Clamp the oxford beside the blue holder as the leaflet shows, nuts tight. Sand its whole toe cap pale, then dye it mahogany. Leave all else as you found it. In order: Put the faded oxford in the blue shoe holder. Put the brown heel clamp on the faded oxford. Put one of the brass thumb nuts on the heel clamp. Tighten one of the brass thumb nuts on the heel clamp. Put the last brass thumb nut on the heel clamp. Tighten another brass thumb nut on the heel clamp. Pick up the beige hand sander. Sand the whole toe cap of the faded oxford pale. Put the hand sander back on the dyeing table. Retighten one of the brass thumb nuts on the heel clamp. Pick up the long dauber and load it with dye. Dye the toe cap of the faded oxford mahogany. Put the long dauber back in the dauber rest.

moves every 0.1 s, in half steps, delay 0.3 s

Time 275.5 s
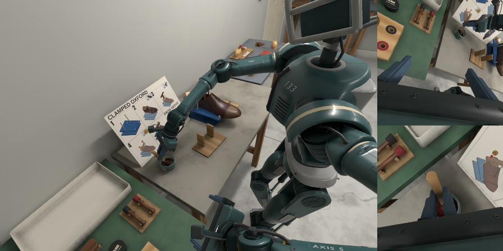C542 R450676399452584474453501588012e529605460 L500640312457569559548463579110e591573265

R500474500
R500474500
R500476500
R500476500
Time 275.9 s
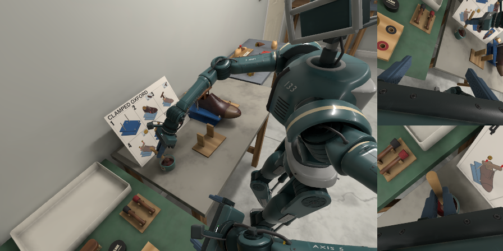C542 R450670399452584474453501588012e529601462 L500640312457569559548463579110e591573265

R500480500
R500486500
R500492500
hold
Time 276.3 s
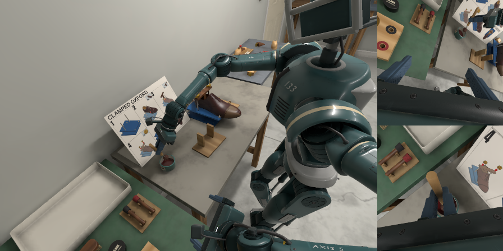C542 R450665399452584474453501588012e529599463 L500640312457569559548463579110e591573265

hold
hold
hold
R500500498e503526506
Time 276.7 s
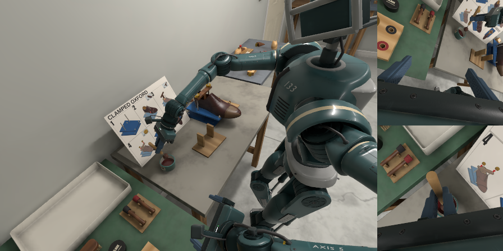C542 R450664399452584474453501588012e529598463 L500640312457569559548463579110e591573265

Re503546506
Re507550507
R498498500e508546503
Re510552499
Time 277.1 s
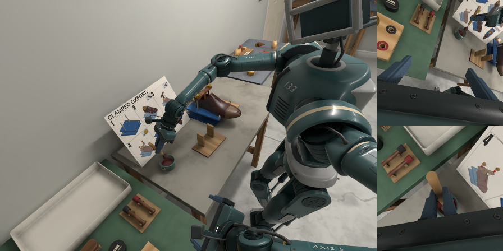C542 R450664399452584474453501588012e529603464 L500640312457569559548463579110e591573265

Re511552495
R500500500500500502500e511548493
R498498500e512548490
Re512546484
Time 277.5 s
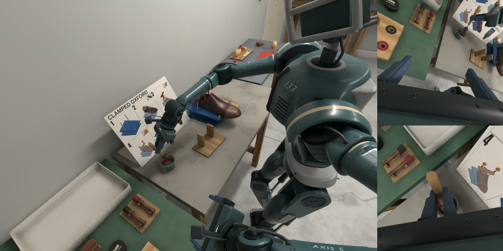C542 R450663399452584474453501588012e531611464 L500640312457569559548463579110e591573265

R500500500e510538485
Re505518493
hold
hold
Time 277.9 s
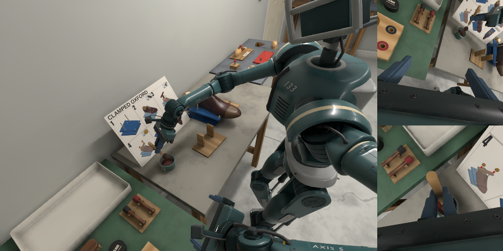C542 R450663399452584474453501588012e533621462 L500640312457569559548463579110e591573265

R502500500
R511490510
R523482521498498502500
R545474537493494505500
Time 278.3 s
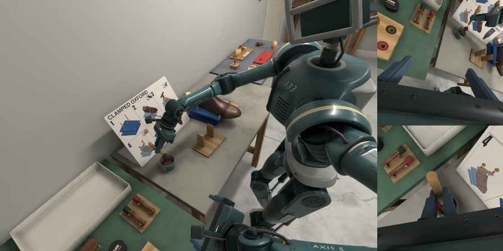C542 R450663399452584474453501588012e534623461 L500640312457569559548463579110e591573265

R565470552491490507500
R578466561491488509500
R584466564491488509500
R588468565491488509500
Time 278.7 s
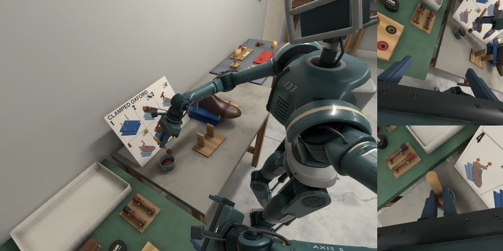C542 R459658407450581469450502586012e539626476 L500640312458569559548463579110e591573265

R586470565488488510500
R588476567488488510500
R590482567488488510500
R590488567490488511500
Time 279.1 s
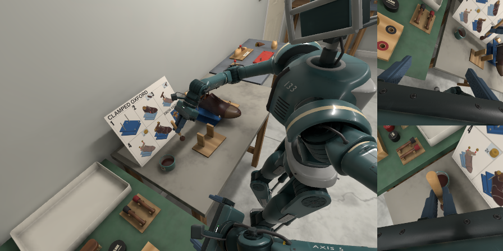C542 R475652419447575460443503582012e550628493 L500640312458569559548463579110e591573265

R589494569490488511500
R590496567488488510500
R590496567488488510500
R587494569490488513500
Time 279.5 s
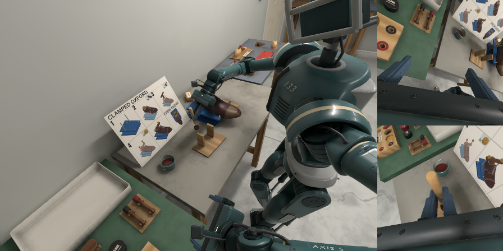C542 R494648434445567450436504577012e572628512 L500640312458569559548463579110e591573265

R586494567490488513500
R571496554493492509500
R554496544495494507500
R547496539495494507500
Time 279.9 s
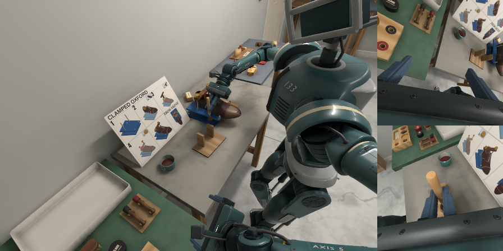C542 R514647449444558441429504570012e601616525 L500640312457569559548463579110e591573265

R547496539495494507500
R549498541495494507500e548442487
R551496541495494507500
R551492541493494507500
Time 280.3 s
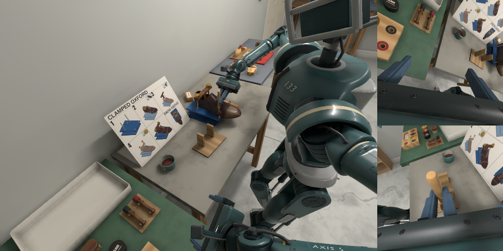C542 R526646459444552435425502566012e619596527 L500640312457569559548463579110e591573265

R557494542493492507500
R558494545493492509500
R546494535495494507500
R527496520497498506500
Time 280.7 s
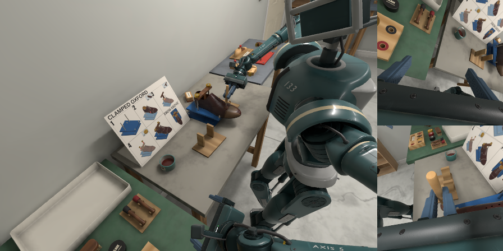C542 R537645468445547431423502563012e630585523 L500640312457569559548463579110e591573265

R511500508
hold
R500500500500498500500
hold
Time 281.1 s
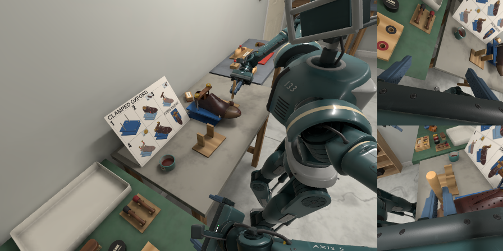C542 R546644474444541428421500561012e639580519 L500640312457569559548463579110e591573265

hold
R494514503500500498500
R489526507502500498500
R491524507502500498500
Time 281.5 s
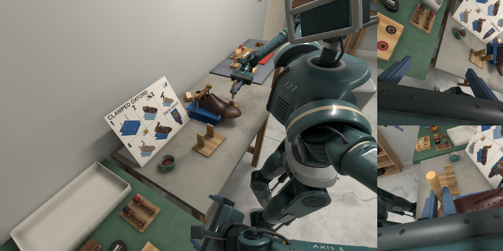C542 R546644474445541427420500560012e639580519 L500640312457569559548463579110e591573265

R495516503
R500510500
R504508499
R509506495
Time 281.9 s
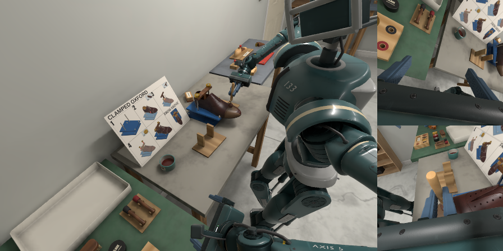C542 R545648476445543428420500560012e636582521 L500640312458569559548463579110e591573265

R513506492
R516506490
R518506490
R518508490
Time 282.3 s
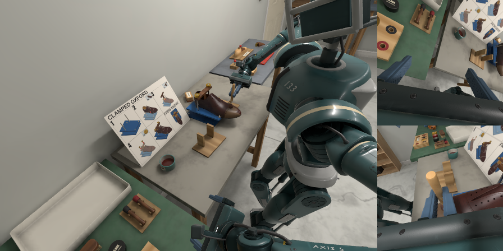C542 R545649475445542428420499561012e636583521 L500640312457569559548463579110e591573265

R514506490
R505504497
R494502503
R487500508
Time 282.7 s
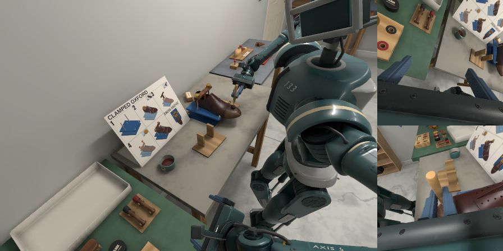C542 R548650473445542428420499561012e638582520 L500640312457569559548463579110e591573265

R484500512
R484500512
R482500512
R482500512
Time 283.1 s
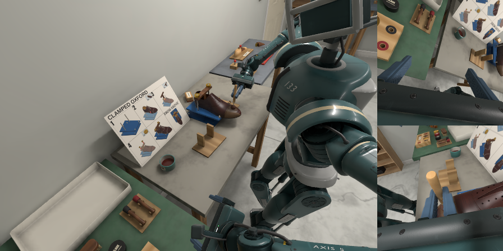C542 R547650474446542427420501560012e637582520 L500640312457569559548463579110e591573265

R484502512
R493504505
R504504499
R511506493
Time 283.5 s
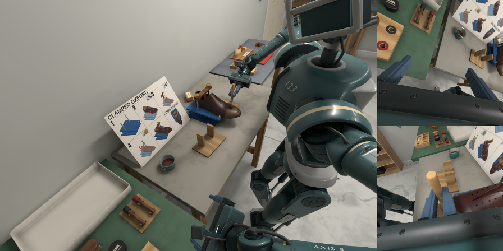C542 R545649475446542427420501560012e635583521 L500640312457569559548463579110e591573265

R515506492
R516506490
R516508490
R516508490
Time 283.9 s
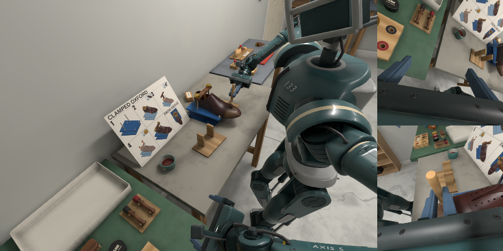C542 R545650475445542428420499561012e636583521 L500640312457569559548463579110e591573265

R516506490
R506504497
R493502505
R487502508
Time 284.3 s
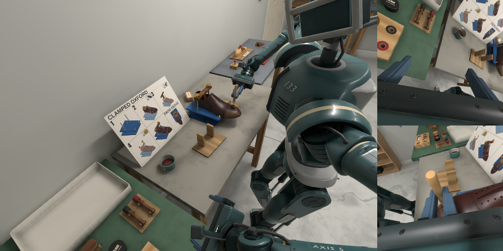C542 R548650473445542428420499561012e638582520 L500640312457569559548463579110e591573265

R484500510
R482500512
R482500512
R482500514
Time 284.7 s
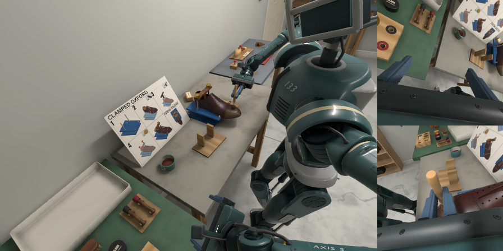C542 R547650474446542427420501560012e637582520 L500640312457569559548463579110e591573265

R482500512
R489502509
hold
R495502503
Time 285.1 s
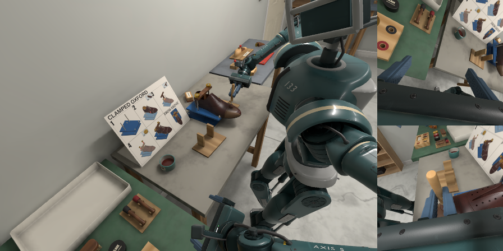C542 R544649476446542427420501560012e635583521 L500640312457569559548463579110e591573265

hold
R498504502
R506504497497502504500
R515506492495502505500
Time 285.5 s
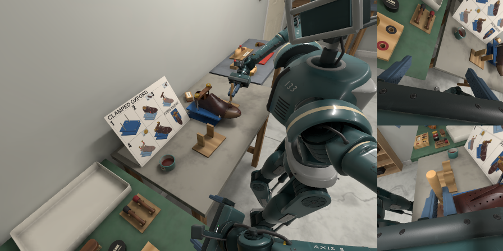C542 R544649476446542427420501560012e635583521 L500640312457569559548463579110e591573265

R520508485496500501500
R523508483
R525508483
R522508485
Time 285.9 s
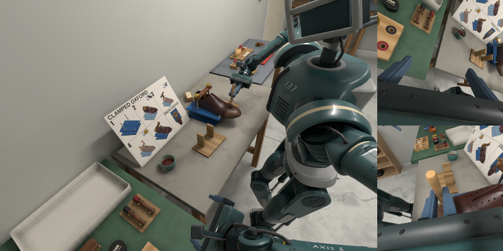C542 R546650475443539427421499561012e636583521 L500640312457569559548463579110e591573265

R524508487
R524508487
R522510487
R522510487
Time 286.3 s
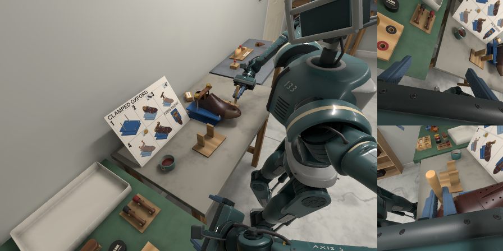C542 R550651472444539427421500561012e638582520 L500640312457569559548463579110e591573265

R520512489
R518516488
R516518490
R513516492
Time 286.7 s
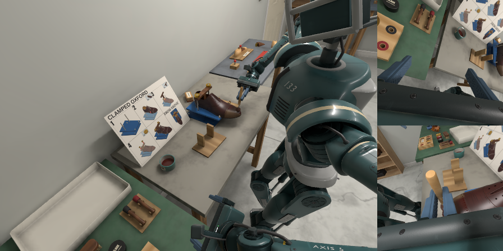C542 R555652469444539427421500561012e640581518 L500640312457569559548463579110e591573265

R502506500
R489494509
R482488512
R480488515
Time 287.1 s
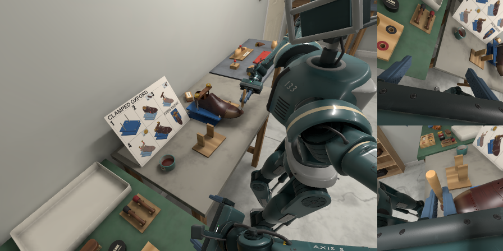C542 R558655467445539426420501560012e641581518 L500640312457569559548463579110e591573265

R478490515
R475492517
R473494518
R471496520
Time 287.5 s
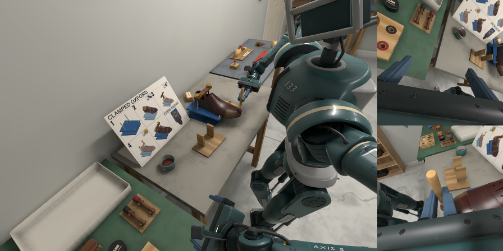C542 R555652469446539426420503560012e640580519 L500640312457569559548463579110e591573265

R471498518
R471498518
R471500520
R471500520
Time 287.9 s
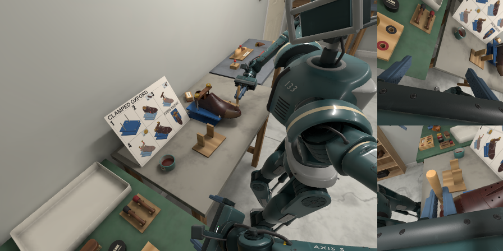C542 R551651471446539425420503559012e638582520 L500640312457569559548463579110e591573265

R471500520
R473500518
R488504510
R506506499
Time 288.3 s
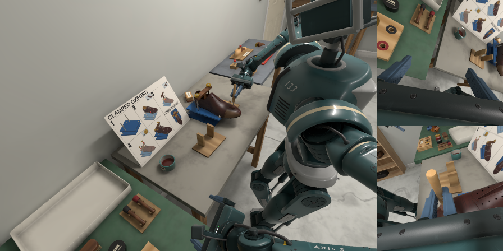C542 R546650474446539425420503560012e635584521 L500640312457569559548463579110e591573265

R517508492
R522510489
R526512486
R524510485
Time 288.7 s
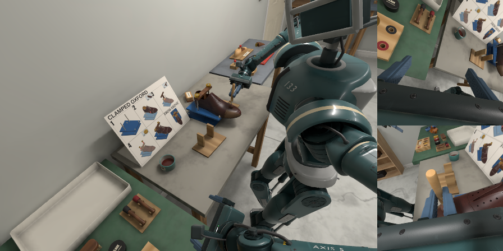C542 R546649474444538427421499561012e636583521 L500640312457569559548463579110e591573265

R524510485
R522510485
R522510487
R522510487
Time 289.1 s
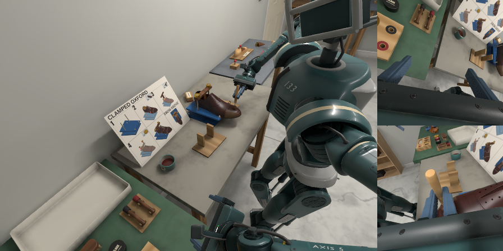C542 R550651472444539427421500561012e638582520 L500640312457569559548463579110e591573265

R520514489
R520518489
R519520491
R515518494
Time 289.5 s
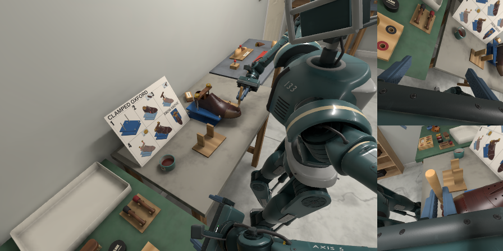C542 R555652469444538427421500561012e640581518 L500640312457569559548463579110e591573265

R502508500
R489496509
R480488511
R478486515
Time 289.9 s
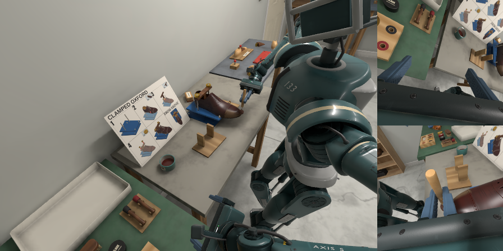C542 R558655467445539426420501560012e641580518 L500640312457569559548463579110e591573265

R478488515
R478492515
R475494517
R473496518
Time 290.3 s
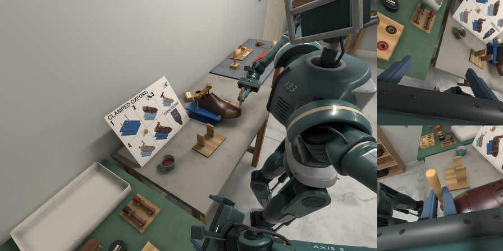C542 R555652469446539426420502560012e640580519 L500640312457569559548463579110e591573265

R473498516
R473498516
R471498518
R471498518
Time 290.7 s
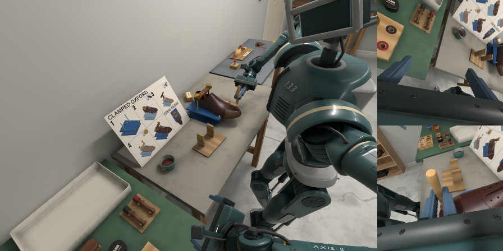C542 R551651471446539426420502560012e638581520 L500640312457569559548463579110e591573265

R473498518
R473500518
R482502514
hold
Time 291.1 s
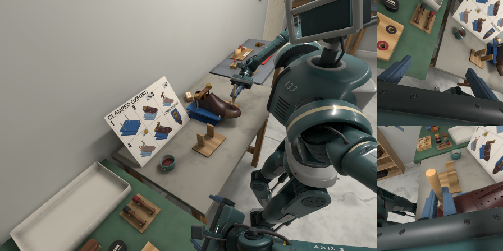C542 R546650474446539426420503560012e636583521 L500640312457569559548463579110e591573265

hold
R502506502505502505500
R511508495505502507500
R518510490
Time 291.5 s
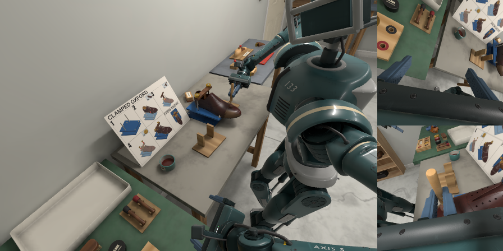C542 R544649475446539425420503560012e634584522 L500640312457569559548463579110e591573265

R522512487
R526512486
R526512486
R524512485
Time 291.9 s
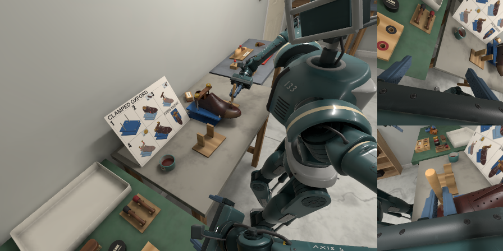C542 R546650474443537427421498561012e636583521 L500640312457569559548463579110e591573265

R524510485
R524510487
R522512487
R520514489
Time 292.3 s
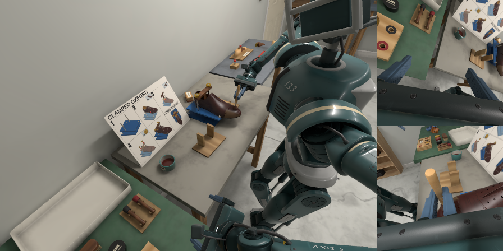C542 R551651471443538427421498561012e638582520 L500640312457569559548463579110e591573265

R520518489
R519522491
R515518494
R502508500
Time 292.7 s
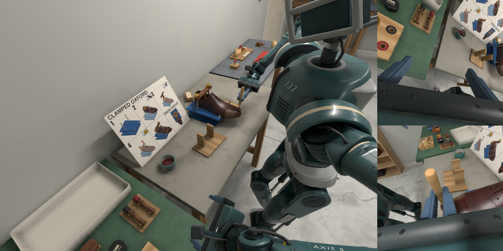C542 R556653469444538426420499560012e640581518 L500640312457569559548463579110e591573265

R489496509
R480488513
R478488515
R478490515
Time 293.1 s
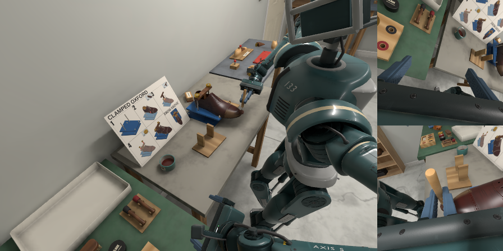C542 R558655467445539426420501560012e640581518 L500640312457569559548463579110e591573265

R475492517
R473494516
R473496518
R473496518
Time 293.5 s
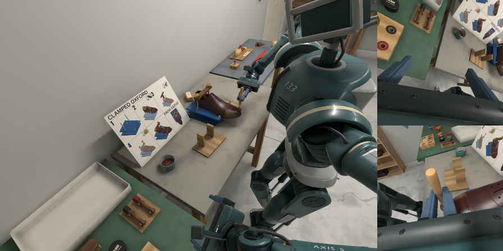C542 R555652469445539426420501560012e639581519 L500640312457569559548463579110e591573265

R471498518
R471498518
R473498518
R473500518
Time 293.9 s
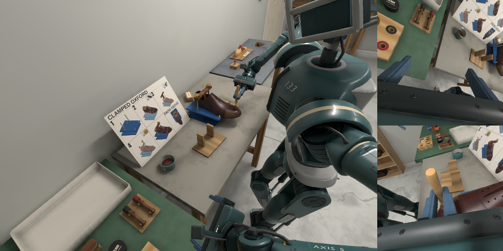C542 R550651472445539426420501560012e637582520 L500640312457569559548463579110e591573265

R475500517
R489504509
R506506499
R515508492
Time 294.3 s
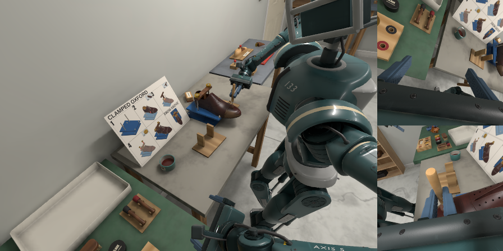C542 R545650475446538425420502559012e635584521 L500640312457569559548463579110e591573265

R522510489
R526512486
R526512486
R524512485
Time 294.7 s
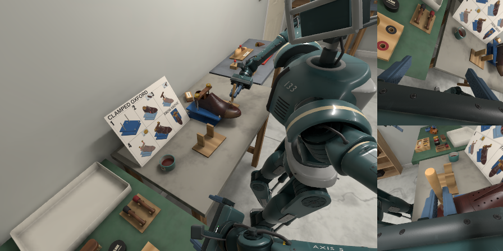C542 R547650474443538427420498561012e637583521 L500640312457569559548463579110e591573265

R524510485
R522510487
R522512487
R520514489
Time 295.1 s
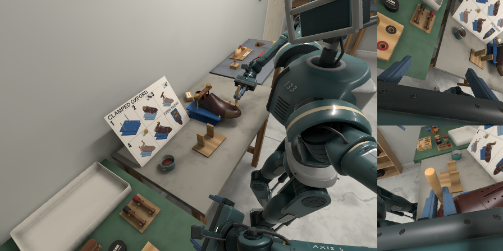C542 R551651471443537427421498561012e638582520 L500640312457569559548463579110e591573265

R519518491
R519520491
R513518494
R502508500
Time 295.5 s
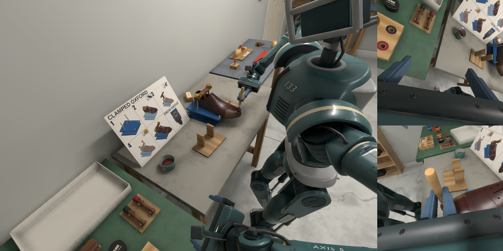C542 R556653468444538426420499560012e640580519 L500640312457569559548463579110e591573265

R489496509
R482488514
R478488515
R478490515
